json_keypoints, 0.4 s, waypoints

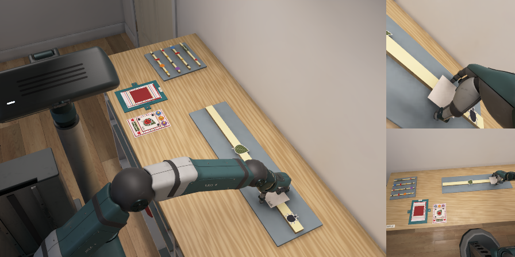R 62 708 25, 0 2 -100, 2 100 2, 54, tips 15 -1 124, 15 93 125, 6 43 74. Base. Camera 549 166 1063, -61 31 -73, 44 90 0
{"arm": {"points": [62.1, 705.4, 145.0, 61.3, 671.4, 24.2, 63.1, 745.0, 25.9], "thumb": [15.1, -0.6, 124.2], "index": [15.4, 92.7, 125.4], "middle": [6.1, 43.4, 73.9]}, "base": [0.0, 0.0, 0.000]}

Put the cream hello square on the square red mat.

{"arm": {"points": [62.1, 705.5, 145.4, 61.6, 682.3, 24.8, 62.8, 734.2, 26.0], "thumb": [15.2, 6.9, 124.2], "index": [15.0, 82.7, 125.3], "middle": [6.1, 43.4, 70.9]}}
